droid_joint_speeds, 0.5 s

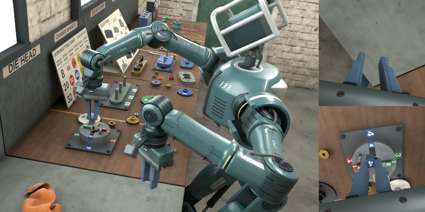R joints 117 -3 -128 53 -44 80 142, 559 -8 126, 0 0 -100, 98 -18 0, 12. L joints 111 74 -93 109 -79 105 -113, 394 371 151, 1 1 -100, 52 -85 -1, 25. Torso joints 328. Base. Camera 511 1096 760, -15 -87 -47, -99 12 9

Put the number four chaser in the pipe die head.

[-0.09, -0.02, -0.04, 0.04, -0.03, -0.11, 0.12, 1.00, 0.00, 0.00, 0.00, 0.00, 0.00, 0.00, 0.00, 0.77, 0.000, 0.000, 0.000, 0.000]
